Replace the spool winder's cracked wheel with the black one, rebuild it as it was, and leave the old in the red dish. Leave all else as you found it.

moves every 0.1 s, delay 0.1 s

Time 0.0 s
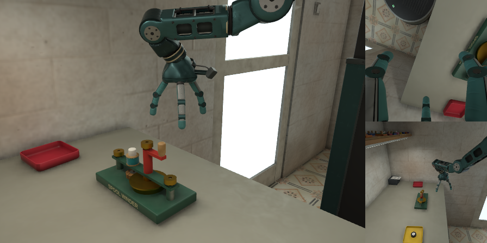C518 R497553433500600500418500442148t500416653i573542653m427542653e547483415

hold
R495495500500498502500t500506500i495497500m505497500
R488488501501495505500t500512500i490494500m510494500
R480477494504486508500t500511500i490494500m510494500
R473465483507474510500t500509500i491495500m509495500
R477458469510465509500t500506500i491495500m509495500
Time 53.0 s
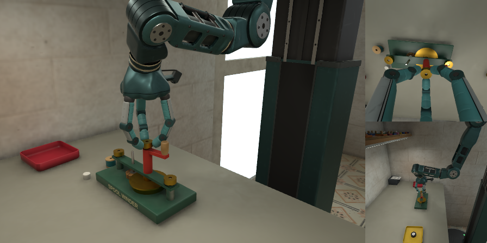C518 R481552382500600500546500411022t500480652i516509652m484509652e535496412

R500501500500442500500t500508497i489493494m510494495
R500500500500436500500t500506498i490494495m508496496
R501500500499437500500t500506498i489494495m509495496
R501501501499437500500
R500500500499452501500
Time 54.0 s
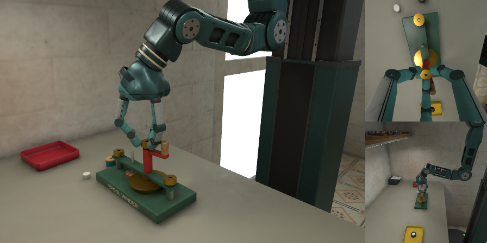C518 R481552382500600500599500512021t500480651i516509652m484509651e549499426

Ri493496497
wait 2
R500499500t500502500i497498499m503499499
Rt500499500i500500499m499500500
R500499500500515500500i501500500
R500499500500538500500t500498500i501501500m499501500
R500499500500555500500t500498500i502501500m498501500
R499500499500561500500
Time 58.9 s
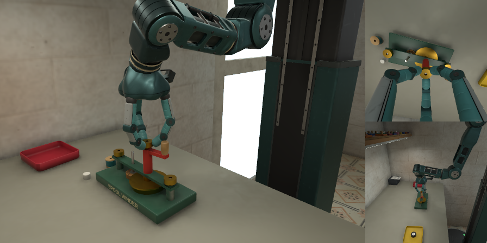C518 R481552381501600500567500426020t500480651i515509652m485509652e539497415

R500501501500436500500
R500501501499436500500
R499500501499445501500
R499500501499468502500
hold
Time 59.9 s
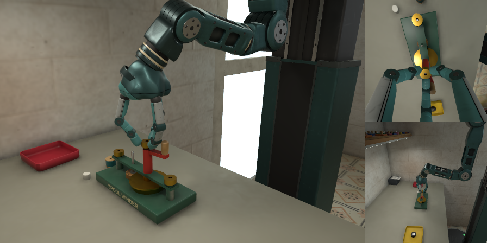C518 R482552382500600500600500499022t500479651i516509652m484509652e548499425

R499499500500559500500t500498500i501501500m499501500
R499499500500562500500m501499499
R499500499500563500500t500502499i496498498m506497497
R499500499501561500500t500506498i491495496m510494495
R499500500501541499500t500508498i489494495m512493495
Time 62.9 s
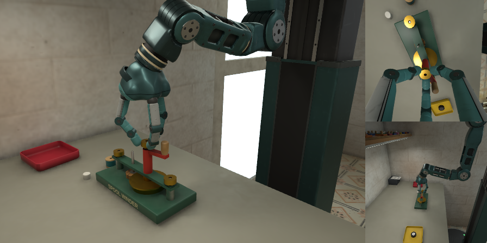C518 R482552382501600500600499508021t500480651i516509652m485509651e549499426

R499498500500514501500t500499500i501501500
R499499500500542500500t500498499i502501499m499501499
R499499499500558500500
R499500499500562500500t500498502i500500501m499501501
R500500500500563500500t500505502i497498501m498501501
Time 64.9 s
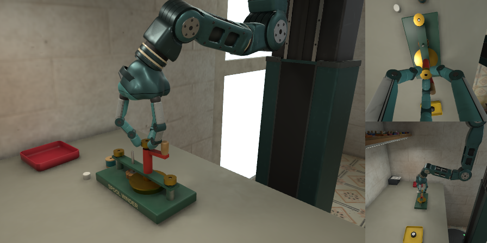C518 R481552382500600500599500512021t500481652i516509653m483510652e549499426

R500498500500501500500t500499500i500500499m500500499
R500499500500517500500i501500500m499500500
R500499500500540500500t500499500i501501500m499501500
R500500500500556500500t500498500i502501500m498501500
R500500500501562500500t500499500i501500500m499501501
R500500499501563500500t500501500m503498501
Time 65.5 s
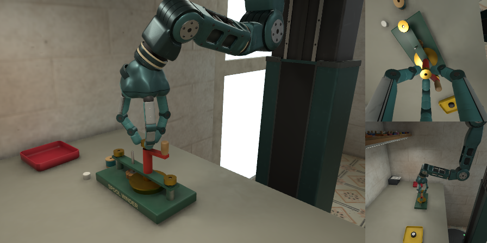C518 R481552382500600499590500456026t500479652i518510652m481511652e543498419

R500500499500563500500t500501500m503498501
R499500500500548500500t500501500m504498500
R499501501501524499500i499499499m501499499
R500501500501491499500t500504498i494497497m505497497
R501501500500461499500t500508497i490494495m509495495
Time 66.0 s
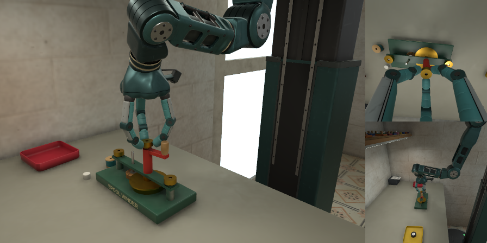C518 R481552382500600500540500408023t500480652i518510652m484509652e535496412

R501501501500442500500t500509497i488493495m511494495
R501500501500437500500
R500500500500436500500t500507497i490494495
R500500500499437500500i491495495
R500499501499452501500t500503499i496497498m505497498
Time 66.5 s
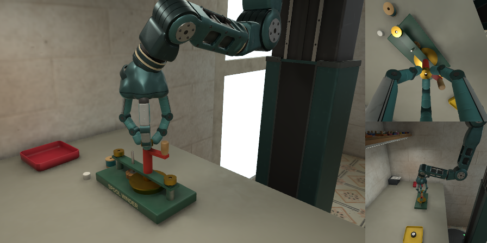C518 R481552382501600501600499491020t500481652i516509652m485509652e547499424

R500498500499476501500t500500501i499500500m499500500
R500498500499508501500t500499500i501500500
R500499500499537500500t500499500i501501500m499501500
R500500500500555500500t500498499i502501499m498501499
R499500499500562500500t500497500i503502500m498501500
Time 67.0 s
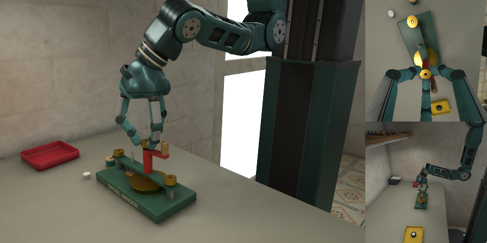C518 R481552382500600499598500479024t500479653i517510652m483510653e545498422

R499500499501563500500t500501500i497498501m501500500
R499500499500564500500t500501500i497498501m499500501
R500500500501550500500t500501500
R500501501501526499500t500501499i498499499m501499499
R500501500500494499500t500505498i494497497m506497497
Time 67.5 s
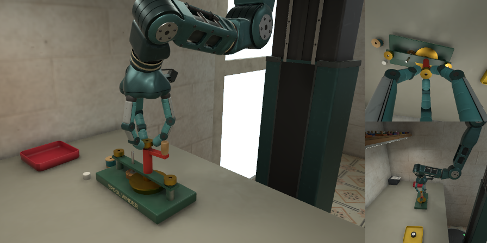C518 R481552382499600501534501406025t500479652i517510653m481511653e535496411

R500501499499464499500t500508497i490494495m510494495
R500501500500444500500
R500500500500437500500t500505498i492496496m506496497
R501500500500436500500t500505498i491495496m507496497
R501500501499437500500t500506498i490494495m508495497
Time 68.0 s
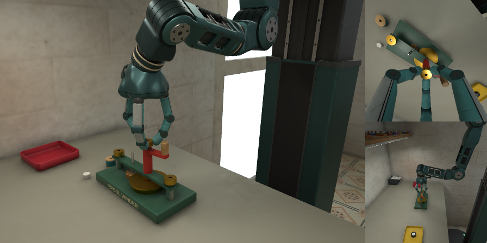C518 R481552382501600501590499456021t500481652i516509652m484509651e545498421

R500499501499450501500t500503499i495497498m504498499
R500498500499474501500t500501500i501500500m500500499
R500498500499505501500t500499500m500500499
R500499500499535500500t500498500i502501500m499501500
R500500500500554499500t500498500i502501500m498501500
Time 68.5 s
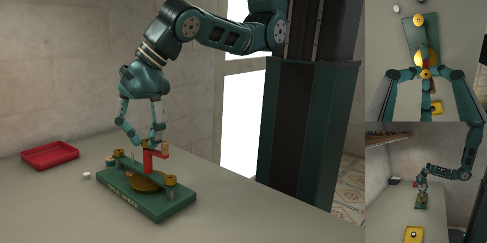C518 R481551382500600500600500500024t500480652i517510653m483510652e548499424

R500500499500561500500t500498499
R500500499501563500500t500504500i499500500m503498501
R500500500501564500500i499500500m503498501
R499500500501552499500t500503501
R500501500501529499500t500501500i499499500m502499500
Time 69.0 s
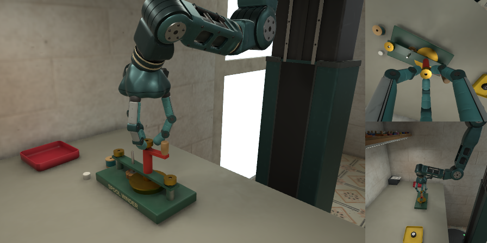C518 R481552382499600500541500409023t500481653i518510653m483510653e536496412

R500501500500498499500t500503498i494497497m505497497
R501501500500466500500t500506497i490494495m509495495
R501501500500445500500
R501500501500437500500
R500500501499436500500t500507497i491495496
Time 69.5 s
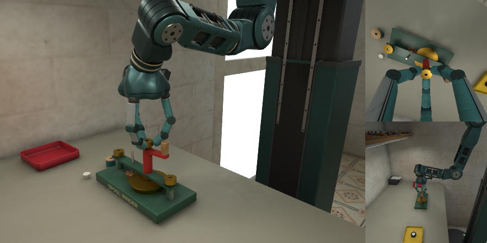C518 R481552382501600500583500445021t500481652i516509652m485509652e542498418

R500500501499436500500i490494495m509495495
R500500501500448501500t500508497m510494495
R500500501500471502500
hold
R499500500499499500500
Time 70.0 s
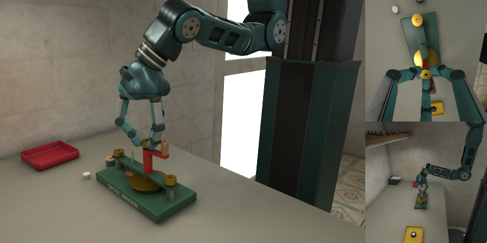C518 R481552382499600501599500512020t500482652i516509652m485509652e549499426

Rt500506497i491495496m508495496
Rt500505498i493496497m507496497
R500499500t500503499i496498499m504498499
R500498500t500501500i499500500m501500500
R500498500500511500500t500499500i501500500m499500500
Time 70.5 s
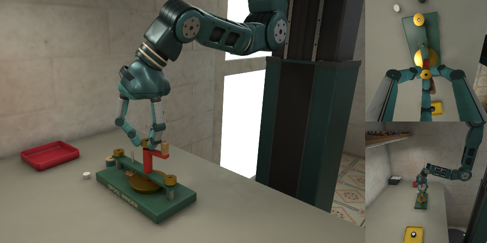C518 R481552382500600500599500511022t500481652i517510652m484509652e549499426

R500499500500533499500i501501499m499501499
R500500500500552499500t500498499i502501499m499501499
R500500500500561500500t500498499i503502499m498501499
R500500500501563500500t500501500i497498500m499500500
R499499499501563500500t500499501i497498501
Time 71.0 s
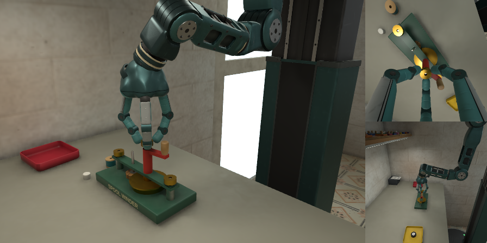C518 R482552382500600499582500442027t500478652i519511652m482511652e541498417

R499500499501554500500t500499501i497499501m499501501
R499501500501531500500i496498500
R500502500500501499500t500503499i497499499m502499499
R500501500499469499500t500506498i493496497m507496497
R500501500499447500500t500509496i489494494m511494495
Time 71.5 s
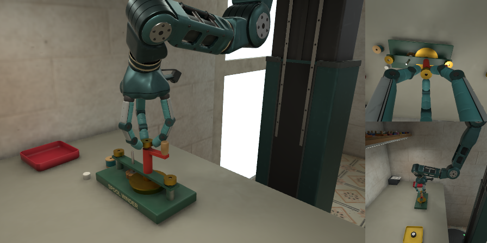C518 R481552382501600500550499414023t500480652i516509653m483510652e537497413

R500500500500438501500i490494495m508495496
R500500501500436501500t500507497i489494494m508495496
R500500501500437500500
R500499500500446501500t500504499i494496497m505497498
R500498500499469501500t500501500i499499500m501500500
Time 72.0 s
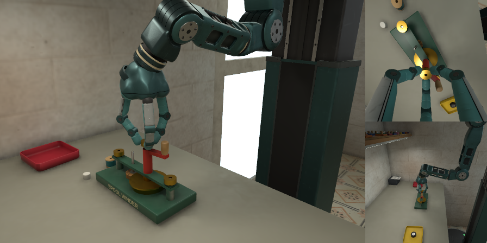C518 R481552382501600501600499494021t500481652i515509652m484509651e548499425

R500497500499498501500t500499500i501500500m499500500
R500498500500529500500t500499500i501501500m499501500
R500499500500551499500t500498499i502501499m498501499
R500500500500561500500i502501500
R499500499500563500500t500503500i500500501m502499501
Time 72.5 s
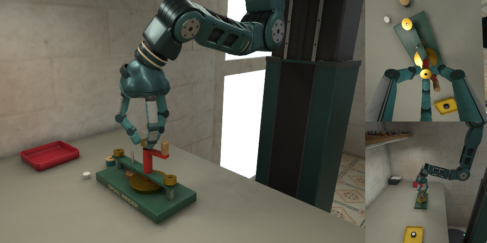C518 R481551382500600500593500464025t500479652i518510652m482510651e544498420

R499500499501564500500t500503501i501500500m501499501
R500500500501557500500m502499501
R500501501501534500500t500498500m503498500
R500502500500504499500
R501501500500472499500t500503499i497498499m503499499
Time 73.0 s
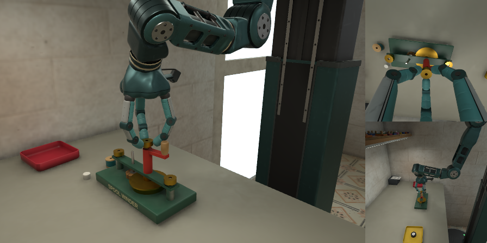C518 R481552382499600500537500407025t500479652i519511652m484509652e535496412

R501500501500449499500t500508498i492495497m506497497
R501500501500438500500t500510497i490494496m508495496
R501500500500436500500t500509496i490494495m510494494
R501500500499435501500
R500499500499443501500t500506498i495497498m507496497
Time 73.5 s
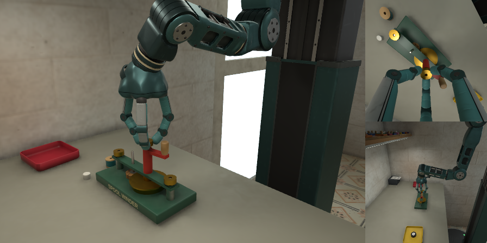C518 R481552382501600501595499470020t500481652i516509651m484509652e546499423

R500498500499466501500t500501500i499499500m501499500
R500498500500494501500t500499500i501500500m499500500
R501498500500526500500t500498500i501501500m499501500
R501499500500548500500t500498500i502501500m498501500
R499499499500560500500t500498500i503502500m498501500
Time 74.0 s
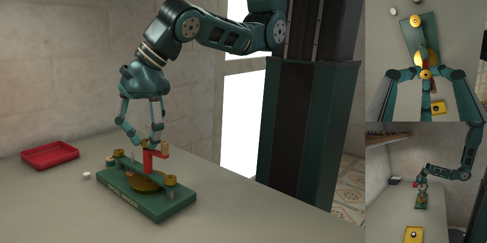C518 R482551382501600500597499476025t500479653i517510652m482510652e546499423

R499500499500563500500t500504500i498499501m500500501
R499500499500564500500t500506500
R500500500501558500500m501500500
R499500500501536500500t500502499m502499499
R500501500501508500500t500504497i495497497m506496497
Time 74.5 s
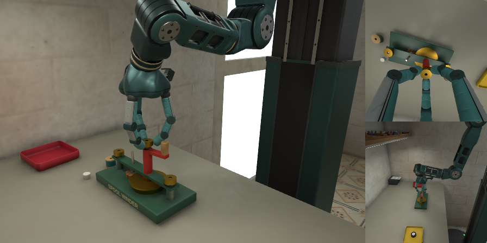C518 R481551382500600500535500406023t500482653i517510653m482510653e535496412

R501502499500475499500t500507496i490494494m510494495
R501501500500450499500t500508496i489494494m510494495
R501500500500438500500t500507498i491495496m508496497
R501500500500435500500t500507497i491495495m509495496
R501500501499436500500t500508497i489494495m510494496
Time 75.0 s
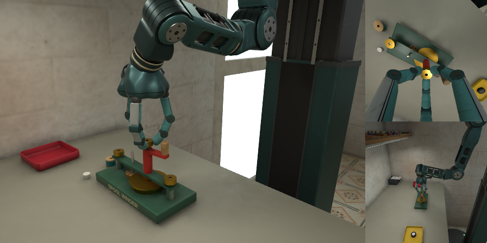C518 R481552382501600501591500458020t500482652i516509652m484509652e544498420

R501500501499442501500t500509496m510494495
R500500501499463502500
hold
Ri489493494
hold
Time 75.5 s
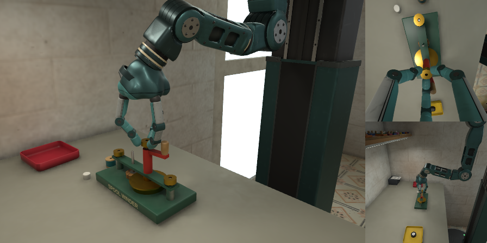C518 R481552382499600500599501511020t500482652i516509652m484509652e549499426

Rt500505498i493496497m506497497
R500499501t500501499i498499499m502499499
R501498501500505500500t500499500i501500500m499500500
R501499500500526499500t500499500i501501500
R500499500500547499500t500499500i502501500m499501500
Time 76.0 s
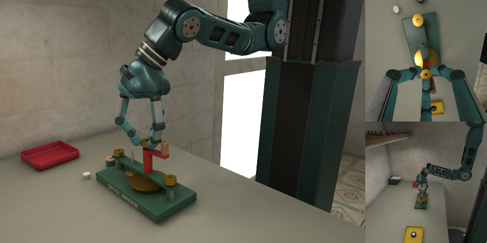C518 R481551382500600499599500488024t500480653i517510652m483510652e548499425

R500499500501559500500t500499500i503502500m498501500
R500499499501562500500t500501500i497498500m502499500
R499500498500563500500m501500500
R499500499500560500500
R499500501501539500500t500503499i499499499m502499499
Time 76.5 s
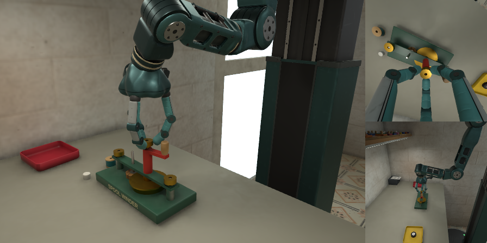C518 R481551382499600500539500408024t500480653i517510653m482510653e537497413

R499501500501511500500t500506498i494497497m506497498
R500501499500477499500t500508496i490494494m510494495
R500501499499452499500t500507497
R500500500499439500500t500507496i489494494m510495495
R500500500500437500500t500508497
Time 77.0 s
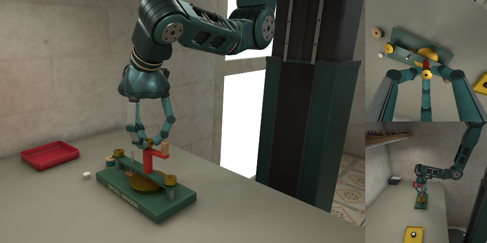C518 R481552382501600500578499438020t500482652i516509652m484509652e541498418

R501500500500437500500
R500500500500441501500t500506498i492495497m507496497
R500499500499462501500t500502499i497498499m502499499
R501498500499489501500t500499500i501500500m499500500
R501499500500521500500t500498500
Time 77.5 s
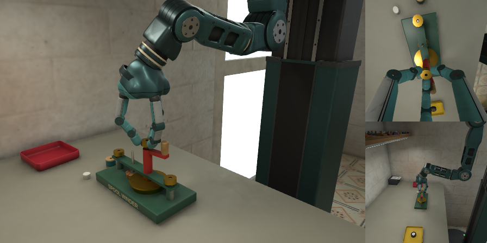C518 R481551382500600500600500507023t500481652i517510653m483510652e549499426

R501499499500545500500t500498500i502501500m499501500
R500500499500559500500t500498500i502501500m498501500
R499500500500562500500t500501500i498499500m501499500
R499500500500563500500t500501500i496498500m504498500
R499499500500561500500
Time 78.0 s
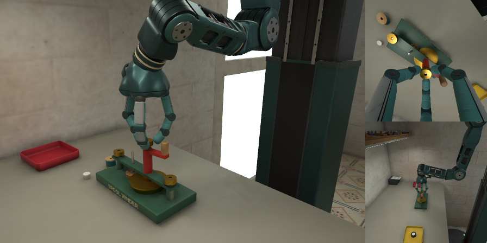C518 R481551382500600499566500425024t500479653i517510653m483510652e539497416

R499500500501541499500t500501500i499500500m501500500
R499501500501515499500t500504498i496498497m504498497
R500502500500481499500t500507497i491495495m508495495
R501501500500454500500m507496496
R501500500500440500500i492495496
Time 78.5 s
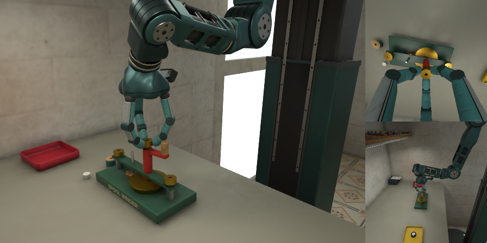C518 R481552382500600500560500420021t500481652i516509652m484509651e538497414

R501500501500436500500t500506498i491495496m507496497
R501500501499436500500t500507497i490494495m508496496
R500500500499439501500t500508497i489494495m509495496
R500499500499459501500
R500498501499482501500
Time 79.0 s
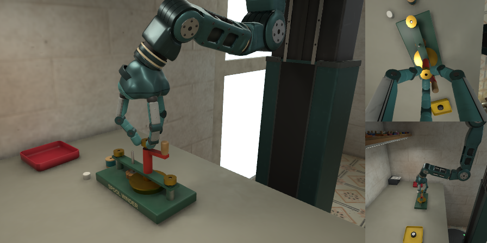C518 R481552382500600500600500508020t500481652i516509652m484509651e549499425

R500497500t500506498i491495496m507496497
R500497500t500505498i492496496m506497498
R500498500500500500500m506497498
Rm506497498
Rm506497497
